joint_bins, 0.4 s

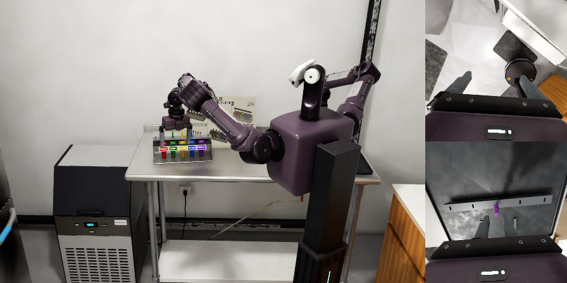R joints -31 129 5 92 -58 33 -33, 409 -487 158, 0 0 -100, -55 -84 0, 29. L joints -25 140 25 100 -75 39 123, 420 354 287, 2 6 -100, -7 -100 -6, 110. Torso joints 809. Base. Camera -1077 1078 1067, 77 -47 -42, -52 -85 0

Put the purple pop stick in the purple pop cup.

112 124 132 125 139 119 131 68 128 128 128 128 128 128 128 255 128 128 128 128
